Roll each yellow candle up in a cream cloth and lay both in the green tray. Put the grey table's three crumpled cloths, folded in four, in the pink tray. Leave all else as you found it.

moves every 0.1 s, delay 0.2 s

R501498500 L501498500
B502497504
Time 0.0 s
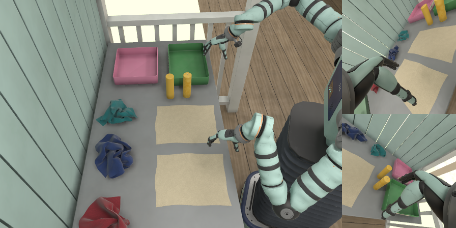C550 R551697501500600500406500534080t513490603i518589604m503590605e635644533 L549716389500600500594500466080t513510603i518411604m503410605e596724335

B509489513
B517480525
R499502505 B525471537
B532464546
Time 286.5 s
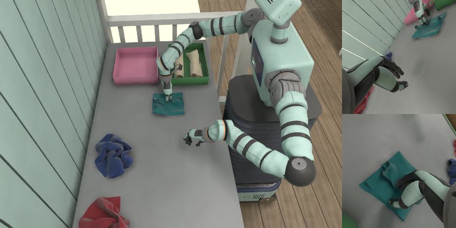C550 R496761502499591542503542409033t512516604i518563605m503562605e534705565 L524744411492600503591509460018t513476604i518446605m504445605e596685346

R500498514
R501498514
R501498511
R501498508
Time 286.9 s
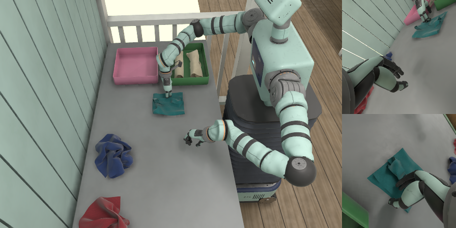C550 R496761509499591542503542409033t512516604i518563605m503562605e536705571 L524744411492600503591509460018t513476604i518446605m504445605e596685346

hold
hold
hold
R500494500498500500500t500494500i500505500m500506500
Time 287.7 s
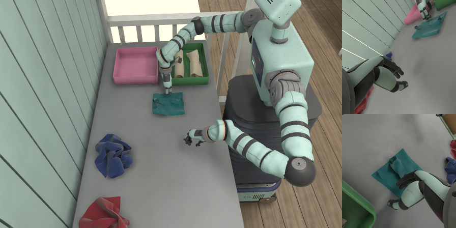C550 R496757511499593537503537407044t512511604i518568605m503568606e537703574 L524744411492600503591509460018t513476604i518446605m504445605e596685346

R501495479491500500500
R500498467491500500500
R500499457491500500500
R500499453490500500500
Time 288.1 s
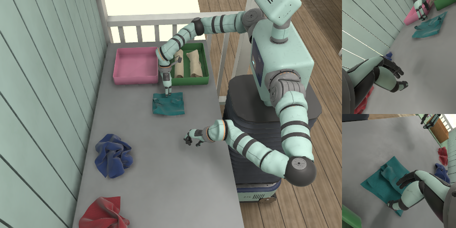C550 R495755500499597524503524403045t512511604i518568605m503568605e536706570 L524744411492600503591509460018t513476604i518446605m504445605e596685346

R501499455490500500500
R501501466492500500500
R501504477494500501500
R502511485495500501500
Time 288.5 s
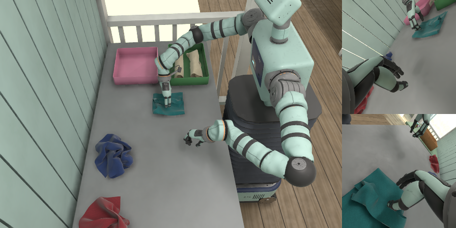C550 R495755480501599511503511401045t512510604i518569605m503568605e534710558 L524744411492600503591509460018t513476604i518446605m504445605e596685346

R502516490496500500500
R501515494
R501511498
R501509500499501501500
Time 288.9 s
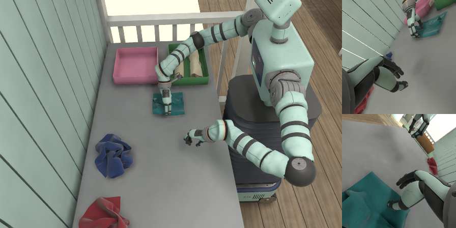C550 R495762475501600506503506400045t512510604i518569605m503568605e535715554 L524744411492600503591509460018t513476604i518446605m504445605e596685346

R501507501
R501505501
R501503501
R501501501
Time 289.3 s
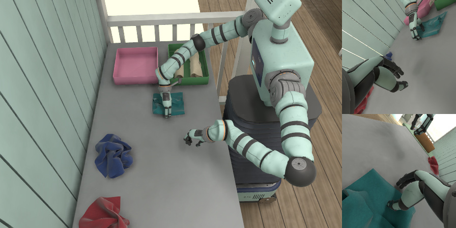C550 R495766475500600505502505400045t512510604i518569605m503568605e536717554 L524744411492600503591509460018t513476604i518446605m504445605e596685346

hold
R501499501
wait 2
Rt500506500i500494500m500494500
Rt500512500i500489500m500489500
Rt500512500i500488500m500488500
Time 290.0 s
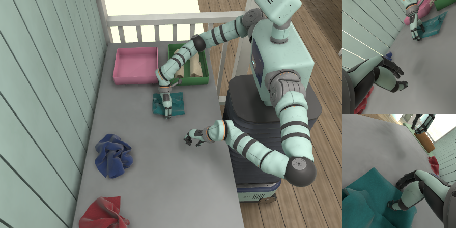C550 R495766475500600505502505400043t512511604i518567605m503567605e536717554 L524744411492600503591509460018t513476604i518446605m504445605e596685346

Rt500511500i500488500m500489500
Rt500505500i500495500m500494500
Ri500496500m500496500
Rt500503500
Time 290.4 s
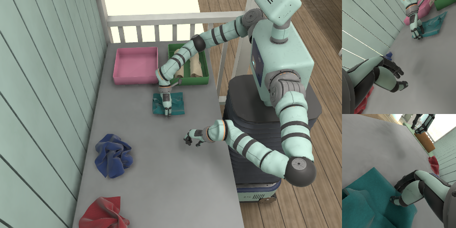C550 R495766475500600505502505400018t512524604i518555606m503555606e536717554 L524744411492600503591509460018t513476604i518446605m504445605e596685346

Rt501506498i500494498m500497498
Rt502521493i499485495m501491497
Rt504528487i499479491m501489495
Rt503521491i499485494m500492497
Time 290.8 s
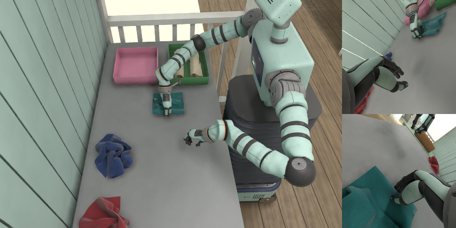C550 R495766475500600505502505400007t513530603i518549604m503550604e536717553 L524744411492600503591509460018t513476604i518446605m504445605e596685346

Rt502511495i501490496
Rt502507498i502492498m500498500
Rt500503499i501494498
Rt500501500i500496499m500499500
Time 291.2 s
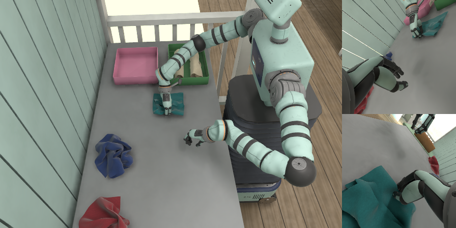C550 R495766475500600505502505400000t514535602i517547604m503547603e536717553 L524744411492600503591509460018t513476604i518446605m504445605e596685346

Rt500500501i500497499m500499500
Rt499498501i500498500
Rt499498501i500499500
hold
Rt500498501m500500501
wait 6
Rt500503499i500498500m500498499
Rt501509497i499494498m500497498
Rt501514495i499491497m500495498
Ri499491496
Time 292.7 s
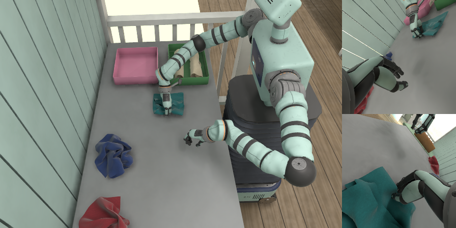C550 R495766475500600505502505400000t513532604i518545605m504545604e536717553 L524744411492600503591509460018t513476604i518446605m504445605e596685346

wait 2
Rt501511496i500493497
Rt501510497
Rt501509497i500494498
Rt501508497m500498499
Ri499494498
Rt501506498i499495498
Rt500505499i499496499
Rm500499500
hold
R501497501t501504499i500497499
R501494502t500503499i500498499
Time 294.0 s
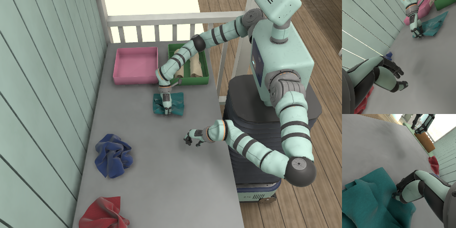C550 R495766475500600505502505400000t513532604i517544605m503544605e536717553 L524744411492600503591509460018t513476604i518446605m504445605e596685346

R501489503t500502500
R501484503i500499500
R500481504t500501500
R500480506
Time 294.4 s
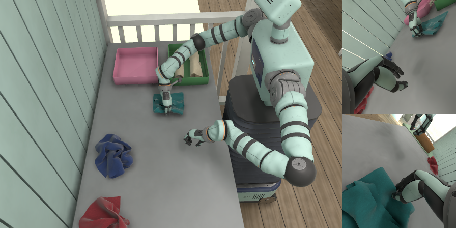C550 R495762475500600505502505400000t513531605i517544605m503544605e536715555 L524744411492600503591509460018t513476604i518446605m504445605e596685346

R500479508500501500500
R500476508500503500500m500499500
R498475510500505499500
R497474512500506499500
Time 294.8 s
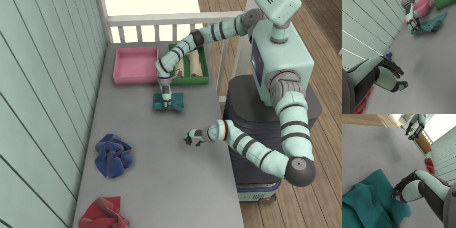C550 R495753478499600505500505400000t512531605i517544605m503544605e534711559 L524744411492600503591509460018t513476604i518446605m504445605e596685346

R498473513500506500500
R497472515500505500500
R496472516500505500500
R496473516500506500500
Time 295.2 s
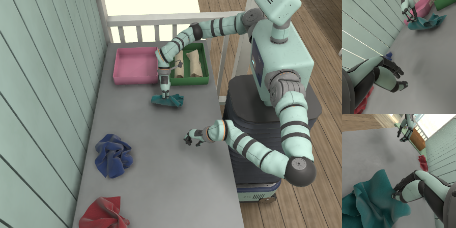C550 R493742484500600505491505401000t512531605i517544605m503543605e533704565 L524744411492600503591509460018t513476604i518446605m504445605e596685346

R496474516499507500500
R496474517498509500500
R496475518498511500500
R495475519499511500500
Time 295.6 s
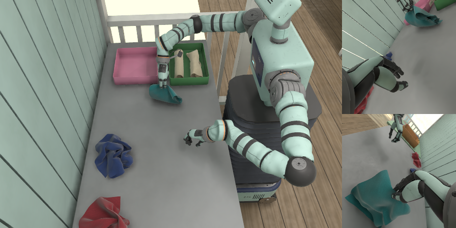C550 R491730491501600504479504402000t512531605i517544605m503543605e534697571 L524744411492600503591509460018t513476604i518446605m504445605e596685346

R494475520499511500500
R494476520498511501500
R495479518498510501500
R496483515499508500500
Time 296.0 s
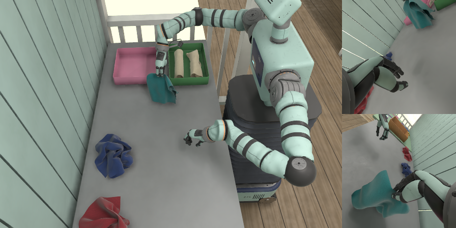C550 R488721498501600502465502406000t513531605i517544605m503543605e536692577 L524744411492600503591509460018t513476604i518446605m504445605e596685346

R498489509499505500500
R500495504
hold
hold
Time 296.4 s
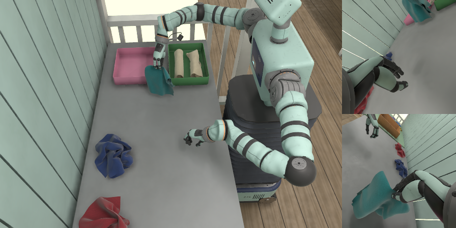C550 R486715503500600499455500411000t512531605i517544605m503543605e538688582 L524744411492600503591509460018t513476604i518446605m504445605e596685346

hold
hold
hold
hold
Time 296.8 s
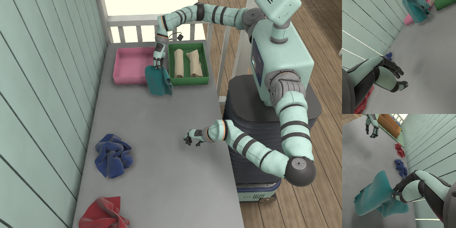C550 R486715503500600500455500411000t512531605i517544605m503543605e538688582 L524744411492600503591509460018t513476604i518446605m504445605e596685346

hold
hold
hold
hold
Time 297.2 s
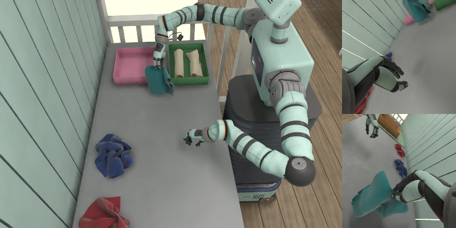C550 R486715503500600500455500411000t512531605i517544605m503543605e538688582 L524744411492600503591509460018t513476604i518446605m504445605e596685346

hold
hold
hold
hold
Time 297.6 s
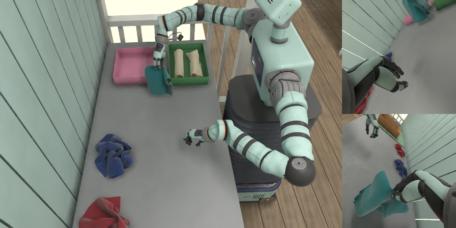C550 R486715503500600500455500411000t512531605i517544605m503543605e538688582 L524744411492600503591509460018t513476604i518446605m504445605e596685346

hold
hold
hold
hold
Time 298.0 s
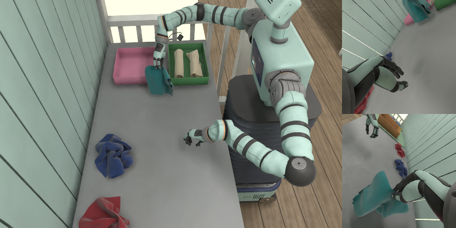C550 R486715503500600500455500411000t512531605i517544605m503543605e538688582 L524744411492600503591509460018t513476604i518446605m504445605e596685346

hold
hold
hold
hold
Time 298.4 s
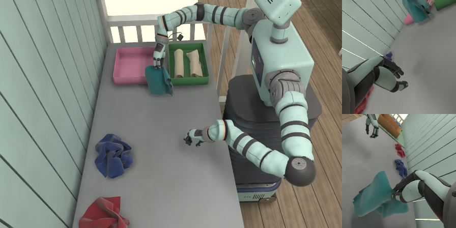C550 R486715503500600500455500411000t512531605i517544605m503543605e538688582 L524744411492600503591509460018t513476604i518446605m504445605e596685346

hold
hold
hold
hold
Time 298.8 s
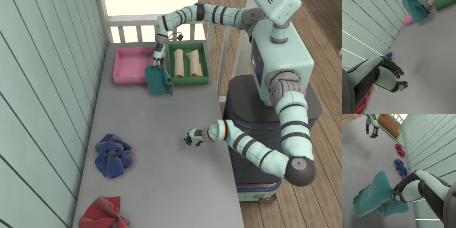C550 R486715503500600500455500411000t512531605i517544605m503543605e538688582 L524744411492600503591509460018t513476604i518446605m504445605e596685346

hold
hold
hold
hold
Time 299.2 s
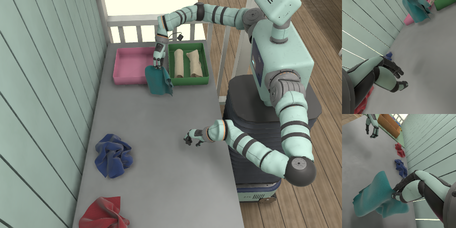C550 R486715503500600500455500411000t512531605i517544605m503543605e538688582 L524744411492600503591509460018t513476604i518446605m504445605e596685346

R500491504500502500500
R498482507499505500500
R496475512499508501500
R495472517499510501500
R494475520499511501500
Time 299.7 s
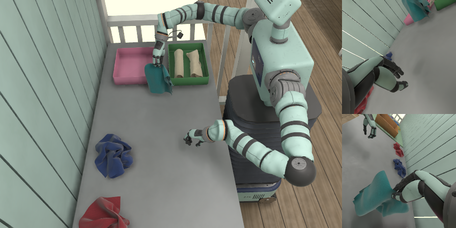C550 R485710505500600499451499413000t512531605i517544605m503543605e539684583 L524744411492600503591509460018t513476604i518446605m504445605e596685346

R493480523498512501500
R491486526498514502500e509496511
R490491530499515502500
R489494534500516501500
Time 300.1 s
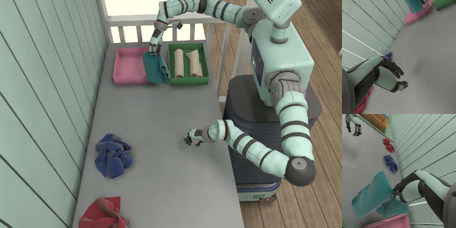C550 R482702513498600497438497422000t512531605i517544605m503543605e541680587 L524744411492600503591509460018t513476604i518446605m504445605e596685346

R487495536499516501500
R487495538499516502500
R489495538500516502500
R491497536499516501500
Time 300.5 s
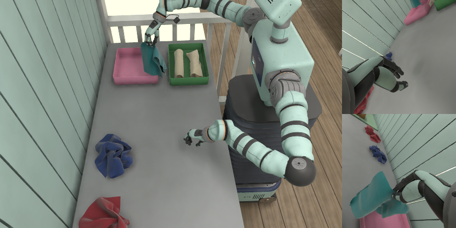C550 R476699529495600496419494441000t512531605i517544605m503543605e548677595 L524744411492600503591509460018t513476604i518446605m504445605e596685346

R493499534499516501500
R495500533500516502500
R497502533501515501500
R499505533501515501500
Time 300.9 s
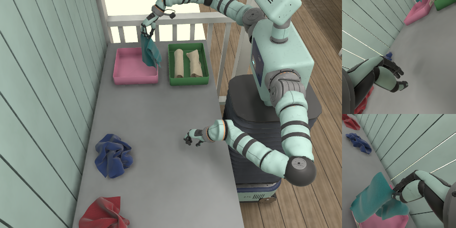C550 R471698545492600496407491463000t512531605i517544605m503543605e554676599 L524744411492600503591509460018t513476604i518446605m504445605e596685346

R500507530500515501500
R500509525500514501500
R500510519500513501500
R501512512500509500500
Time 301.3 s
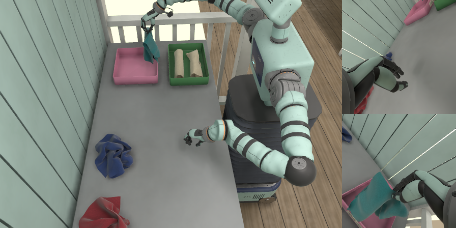C550 R470701558491600498402490483000t512531605i517544605m503543605e558675603 L524744411492600503591509460018t513476604i518446605m504445605e596685346

R501514506500505500500
R501517503
R501520502
R501517501
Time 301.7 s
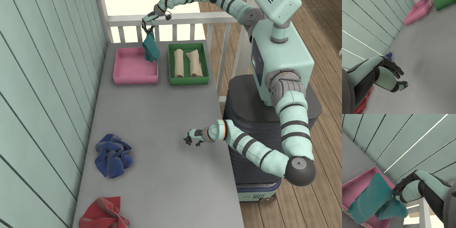C550 R470708564490599499401490498000t512531605i517544605m503543605e560677604 L524744411492600503591509460018t513476604i518446605m504445605e596685346

R501512501
R502506500
hold
R501498500
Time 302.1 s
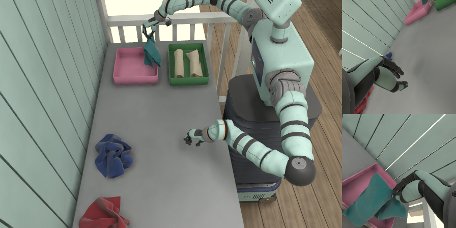C550 R470715565490599499401490497000t512531605i517544605m503543605e561680605 L524744411492600503591509460018t513476604i518446605m504445605e596685346

hold
hold
hold
hold
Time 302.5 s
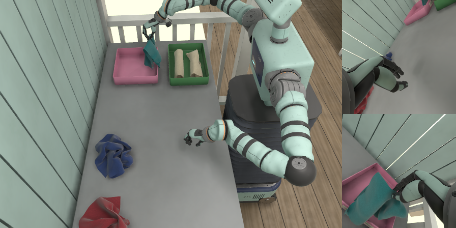C550 R470715565490599499401490497000t512531605i517544605m503543605e561680605 L524744411492600503591509460018t513476604i518446605m504445605e596685346

hold
hold
hold
hold
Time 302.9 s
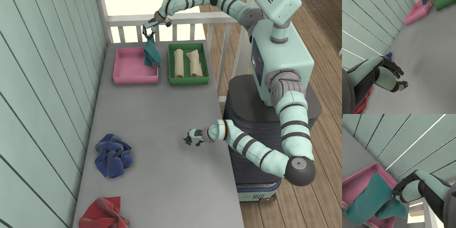C550 R470715565490599499401490497000t512531605i517544605m503543605e561680605 L524744411492600503591509460018t513476604i518446605m504445605e596685346

hold
hold
hold
hold
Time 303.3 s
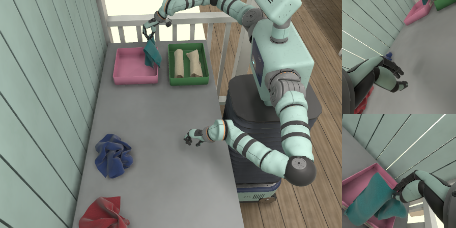C550 R470715565490599499401490497000t512531605i517544605m503543605e561680605 L524744411492600503591509460018t513476604i518446605m504445605e596685346

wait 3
R498501500
R494503500500500501500
R491506500
R489510500500500502500
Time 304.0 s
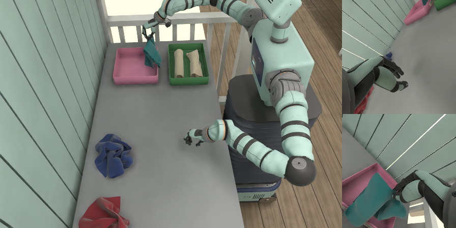C550 R468716565489599499401489497000t512531605i517544605m503543605e560681604 L524744411492600503591509460018t513476604i518446605m504445605e596685346

R488513500
R489515499500500502500
R490517499500500503500
R489518500501500503500
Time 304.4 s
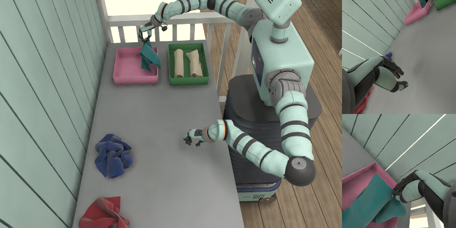C550 R462723564487599499401487497000t512531605i517544605m503543605e557685601 L524744411492600503591509460018t513476604i518446605m504445605e596685346

R487517500500500503500
R486517500500500503500
R486517500500500503500
R485516499500501503500
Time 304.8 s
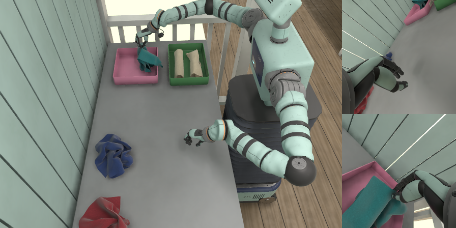C550 R456731564483599499401483497000t512532605i517544605m503543605e553691598 L524744411492600503591509460018t513476604i518446605m504445605e596685346

R485516499500501504500
R485515500500500504500
R485515500500500504500
R485515499500500504500
